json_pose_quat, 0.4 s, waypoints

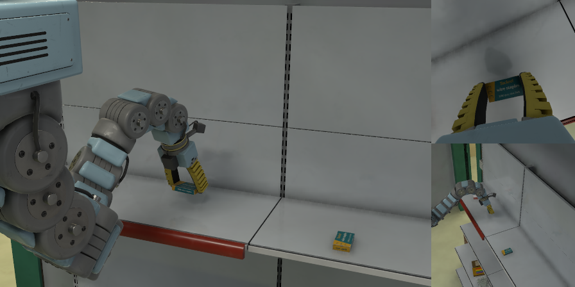R 759 43 54, 39 -6 -92, -14 -99 1, 64. Base. Camera -397 -503 564, 88 36 -30, 38 -93 0
{"arm": {"position": [0.759, 0.043, 0.054], "rotation": [0.017, 0.977, -0.070, 0.201], "gripper": 0.064}, "base": [0.000, 0.000, 0.000]}

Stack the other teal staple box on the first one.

{"arm": {"position": [0.775, -0.106, 0.061], "rotation": [0.062, 0.931, -0.304, 0.194], "gripper": 0.060}, "base": [0.000, 0.000, 0.001]}
